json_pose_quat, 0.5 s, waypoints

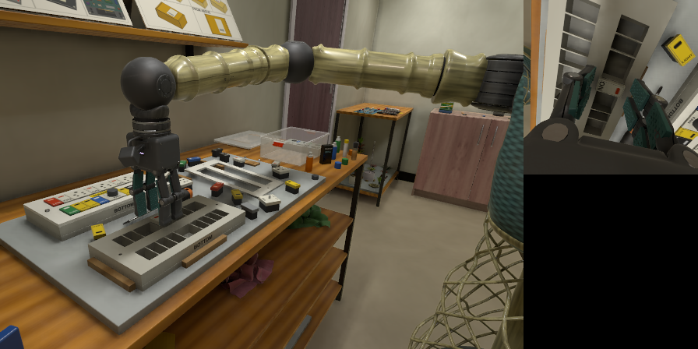R 882 -186 862, -1 0 -100, 71 -70 0, 53. Base. Camera 841 389 1138, -26 -91 -34, -97 25 5
{"arm": {"position": [0.882, -0.186, 0.862], "rotation": [0.000, 0.923, 0.386, -0.005], "gripper": 0.053}, "base": [0.000, 0.000, 0.000]}

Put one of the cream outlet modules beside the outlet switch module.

{"arm": {"position": [0.744, -0.305, 0.862], "rotation": [-0.001, 0.816, 0.579, -0.004]}}
